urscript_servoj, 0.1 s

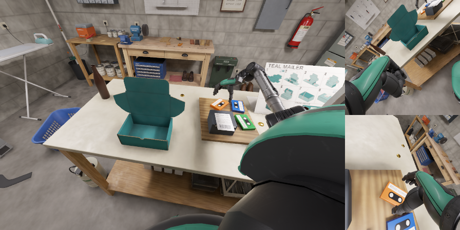R joints 31 54 7 51 67 -74 -49, 480 -627 998, -1 0 -100, 98 21 -1, 88, tips 15 -5 124, 21 98 125, 4 98 125, -12 99 122, -27 98 106. L joints -11 50 30 136 86 -87 -21, 330 268 1121, 6 -7 -100, -64 76 -9, 0, tips 21 -44 80, 17 -48 125, 6 -43 74, -10 -40 66, -23 -38 59. Torso joints 375. Base. Head -30 42. Camera 81 -42 1439, 63 -37 -68, -50 -87 1
servoj([0.5495, 0.9465, 0.1306, 0.8922, 1.1623, -1.2853, -0.8564]) # right
rq_move(20) # right
set_thumb([0.015, -0.005, 0.124]) # right
set_index([0.021, 0.098, 0.125]) # right
set_middle([0.004, 0.098, 0.125]) # right
set_ring([-0.012, 0.099, 0.122]) # right
set_little([-0.027, 0.098, 0.106]) # right
servoj([-0.1914, 0.8661, 0.5319, 2.3754, 1.4956, -1.5243, -0.3688]) # left
rq_move(255) # left
set_thumb([0.021, -0.044, 0.080]) # left
set_index([0.017, -0.048, 0.125]) # left
set_middle([0.006, -0.043, 0.074]) # left
set_ring([-0.010, -0.040, 0.066]) # left
set_little([-0.023, -0.038, 0.059]) # left
set_torso([0.375])
set_base([0.000, 0.000, 0.0000])
set_head([-0.5251, 0.7326])

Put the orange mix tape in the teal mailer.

servoj([0.5355, 0.9014, 0.1271, 0.8234, 1.1525, -1.2071, -0.9038]) # right
rq_move(21) # right
set_little([-0.028, 0.099, 0.105]) # right
servoj([-0.1921, 0.8654, 0.5333, 2.3759, 1.4959, -1.5250, -0.3692]) # left
set_thumb([0.022, -0.044, 0.080]) # left
set_index([0.018, -0.048, 0.124]) # left
set_middle([0.006, -0.044, 0.075]) # left
set_base([0.000, 0.000, 0.0005])
